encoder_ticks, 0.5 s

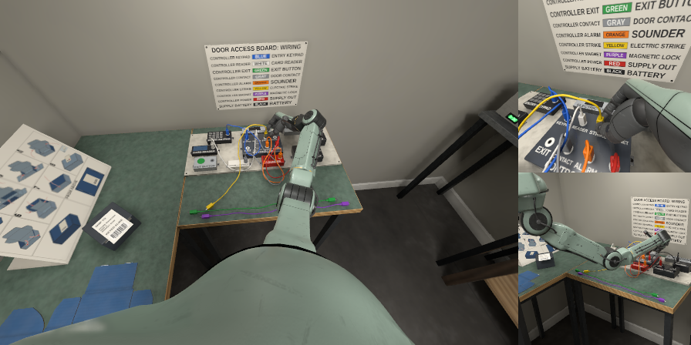R joints 4 46 56 46 -75 -13, 811 144 924, -15 58 -80, 94 33 6, 0, tips 22 44 148, 21 70 149, 8 54 75, -14 52 67. Torso joints 596. Base. Head 14 53. Camera 100 17 1568, 59 14 -80, 23 -97 0
2091,2568,2687,2569,1199,1903,0,22,44,148,21,70,149,8,54,75,-14,52,67,596,0,0,2048,2202,2651

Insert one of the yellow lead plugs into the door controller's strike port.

2088,2567,2663,2570,1216,1889,0,24,69,138,26,44,138,8,54,76,-14,52,67,595,0,0,2048,2200,2652
